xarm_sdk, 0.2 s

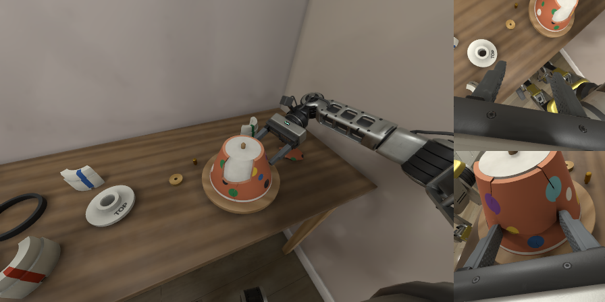R 435 -177 101, -36 81 -47, 92 40 -1, 80. L 256 222 400, 31 -43 -85, -66 -74 14, 63. Base. Head -10 44. Camera 121 -14 430, 71 -13 -69, -17 -98 0
right.set_servo_cartesian([434.7, -177.4, 100.6, -179.3, -62.2, 112.9])
right.set_gripper_position(616)
left.set_servo_cartesian([255.7, 221.9, 400.4, 170.8, -31.0, -37.3])
left.set_gripper_position(488)
base.move(0.0, 0.0, 0.0)
head.move(-10.0, 44.0)

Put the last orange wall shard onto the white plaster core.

right.set_servo_cartesian([438.5, -185.5, 107.1, -179.6, -62.4, 113.1])
left.set_servo_cartesian([255.8, 221.9, 400.4, 170.8, -31.0, -37.3])
base.move(0.1, 0.1, 0.0)
head.move(-10.0, 43.9)
